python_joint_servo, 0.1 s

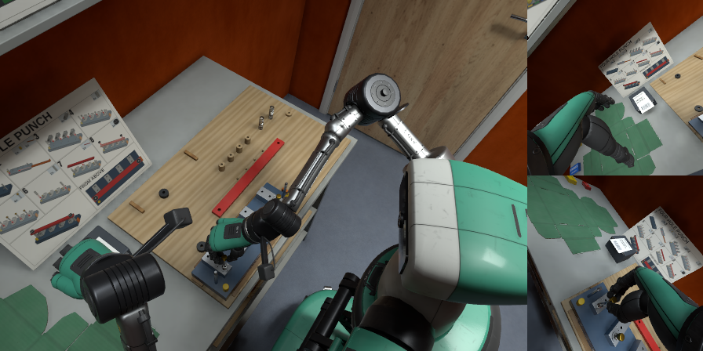R joints 127 12 -104 110 75 -61 77, 426 132 978, 1 1 -100, 87 49 1, 5, tips 15 36 124, 24 55 126, 6 57 125, -10 42 56, -22 42 51. L joints 104 60 -41 96 75 -110 26, 491 338 1221, 0 0 -100, -100 0 0, 96, tips 15 12 123, 21 -106 124, 4 -106 125, -13 -107 122, -28 -104 102. Torso joints 206. Base. Camera 228 393 1813, 25 -50 -83, -83 -55 8
right.servo_j([2.216, 0.210, -1.814, 1.919, 1.307, -1.058, 1.347])
right.gripper.move(0.005)
right.move_thumb(0.015, 0.036, 0.124)
right.move_index(0.024, 0.055, 0.126)
right.move_middle(0.006, 0.057, 0.125)
right.move_ring(-0.010, 0.042, 0.056)
right.move_little(-0.022, 0.042, 0.051)
left.servo_j([1.809, 1.049, -0.712, 1.673, 1.316, -1.928, 0.456])
left.gripper.move(0.096)
left.move_thumb(0.015, 0.012, 0.123)
left.move_index(0.021, -0.106, 0.124)
left.move_middle(0.004, -0.106, 0.125)
left.move_ring(-0.013, -0.107, 0.122)
left.move_little(-0.028, -0.104, 0.102)
torso.move(0.206)
base.move(0.000, 0.000, 0.000)

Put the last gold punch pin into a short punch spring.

right.servo_j([2.201, 0.204, -1.828, 1.923, 1.280, -1.052, 1.366])
right.gripper.move(0.000)
right.move_thumb(0.016, 0.044, 0.122)
right.move_index(0.022, 0.050, 0.124)
right.move_middle(0.006, 0.054, 0.124)
right.move_ring(-0.010, 0.041, 0.057)
right.move_little(-0.021, 0.041, 0.051)
